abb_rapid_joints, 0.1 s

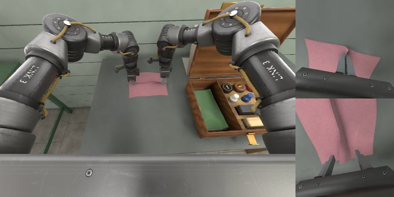R joints 98 1 -127 66 -59 22 67, 616 -94 43, 0 1 -100, 100 3 0, 60. L joints 94 2 -124 64 -61 17 -111, 612 96 16, 0 1 -100, 100 5 0, 2. Torso joints 702. Base. Head 0 57. Camera 120 0 584, 54 0 -84, 0 -100 0
T_ROB_R: MoveAbsJ [98.2,1.1,-126.5,65.9,-58.7,22.0,66.9], vmax, fine, tool0;
T_ROB_R: g_MoveTo 60.0;
T_ROB_L: MoveAbsJ [94.2,1.5,-123.9,64.4,-60.8,17.5,-110.6], vmax, fine, tool0;
T_ROB_L: g_MoveTo 2.3;
Set_torso [701.6];
Set_base [0.0,0.0,0.0];
Set_head [0.0,57.2];

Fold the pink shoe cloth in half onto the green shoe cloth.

T_ROB_R: MoveAbsJ [97.1,1.1,-126.5,65.5,-58.4,21.1,67.4], vmax, fine, tool0;
T_ROB_L: g_MoveTo 0.3;
